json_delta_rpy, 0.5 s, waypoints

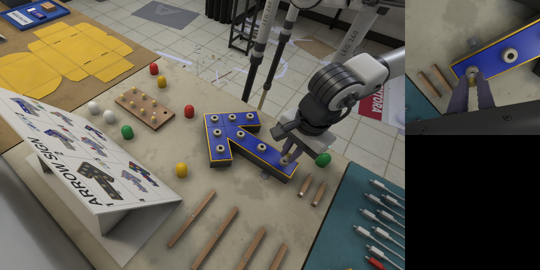R 600 199 80, 0 0 -100, -24 -97 0, 14. Base. Camera 977 205 548, -48 -36 -80, -64 77 4

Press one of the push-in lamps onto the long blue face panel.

{"arm": {"position": {"x": 0.0, "y": 0.0, "z": -16.0}, "rotation": {"roll": -0.2, "pitch": 0.4, "yaw": -0.6}, "grip": 0.07}, "base": {"forward": -0.3, "left": 0.0, "turn_left": 0.0}}
